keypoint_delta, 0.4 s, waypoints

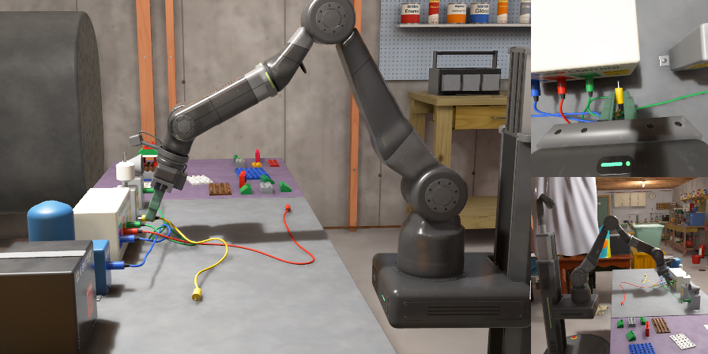R -256 375 1433, -37 93 -3, -7 0 100, 13. Base. Camera 1189, 0 20 98, 100 1 0

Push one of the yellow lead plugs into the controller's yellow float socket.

R497501498499499513501499489 B500500500
